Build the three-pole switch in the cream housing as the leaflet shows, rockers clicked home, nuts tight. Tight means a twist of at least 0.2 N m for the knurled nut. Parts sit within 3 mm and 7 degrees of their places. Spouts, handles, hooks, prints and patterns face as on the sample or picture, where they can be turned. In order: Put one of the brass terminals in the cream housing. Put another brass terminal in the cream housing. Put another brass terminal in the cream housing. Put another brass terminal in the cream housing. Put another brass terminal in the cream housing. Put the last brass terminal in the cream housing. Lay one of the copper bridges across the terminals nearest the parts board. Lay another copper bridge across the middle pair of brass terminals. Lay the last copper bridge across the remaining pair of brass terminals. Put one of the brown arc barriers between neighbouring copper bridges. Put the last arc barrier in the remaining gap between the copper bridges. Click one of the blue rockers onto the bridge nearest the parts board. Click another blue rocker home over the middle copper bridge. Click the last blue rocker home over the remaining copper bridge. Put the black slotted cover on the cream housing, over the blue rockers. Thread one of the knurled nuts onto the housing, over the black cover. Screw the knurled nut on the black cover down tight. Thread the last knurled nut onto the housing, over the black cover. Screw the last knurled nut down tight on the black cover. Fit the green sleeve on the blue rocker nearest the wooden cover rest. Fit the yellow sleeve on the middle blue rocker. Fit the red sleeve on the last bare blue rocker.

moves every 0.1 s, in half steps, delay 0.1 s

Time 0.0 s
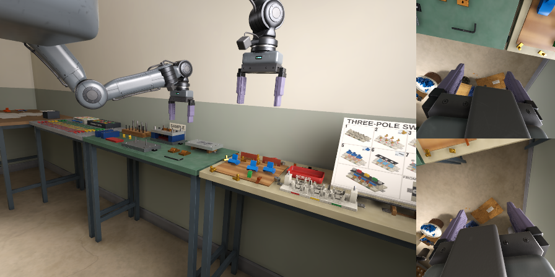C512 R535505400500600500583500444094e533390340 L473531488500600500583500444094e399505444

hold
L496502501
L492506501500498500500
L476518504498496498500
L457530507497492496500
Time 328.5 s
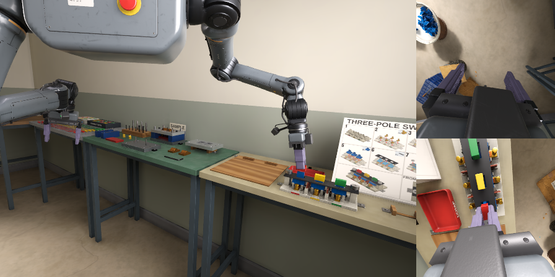C512 R590563441518598487445499417014e516472483 L353556470479597510590515540094e361519376

R496508499492500487500
R494510499
R498510500
R505506503
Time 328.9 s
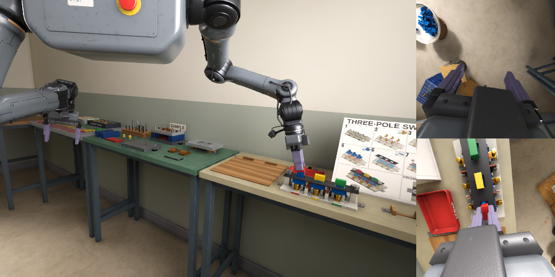C512 R589564440523596484445499417014e510474483 L352556470479597510590515540094e361519376

R505504507
R508504509
R508504509
R505506505
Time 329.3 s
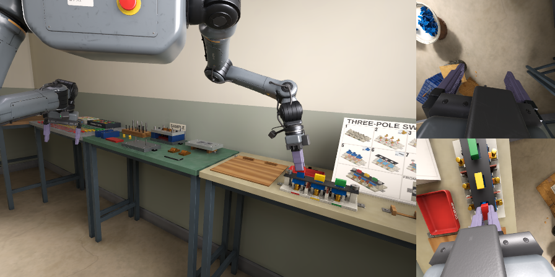C512 R590564441523596483445499417014e511474483 L352556469479597510590515540094e361519376

R501506496
R503504493
R505504491
R507504491
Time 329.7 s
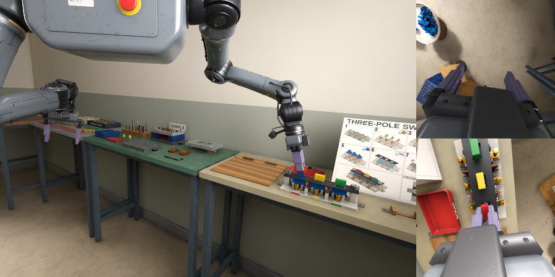C512 R590565441523596484445500416014e511475482 L353556470479597510590515541094e361519376

R507506491
R503508493503500506500
R498506500508500509500
R498506500505500507500
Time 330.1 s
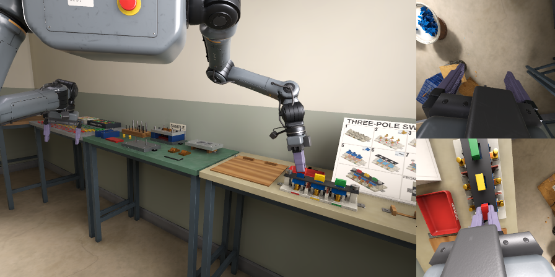C512 R591565440521597486445500416014e513475482 L352556470479597510590515540094e361519376

hold
hold
hold
R496508501
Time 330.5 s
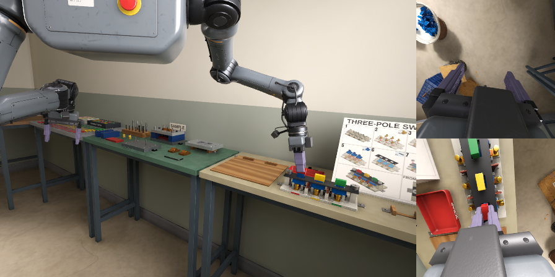C512 R591565440518598488445500416014e516474482 L353556470479597510590515540094e361519376

R496514501
R496522499
R496530499
R496528499
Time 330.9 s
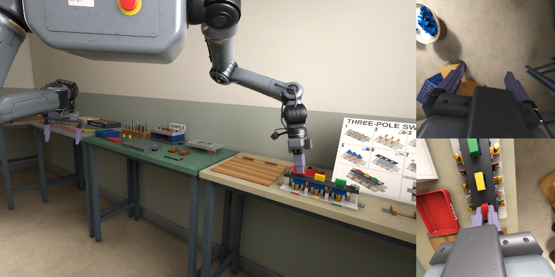C512 R591568441519597488445500417014e516475482 L353556470479597510590515540094e361519376

R496522499
R496524499
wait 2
R496518499
R496512499
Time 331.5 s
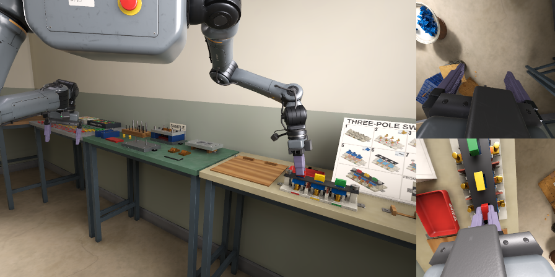C512 R591568441518598488445500417014e516476481 L353556470479597510590515540094e361519375

R496508499
R496502499500500500510
hold
hold
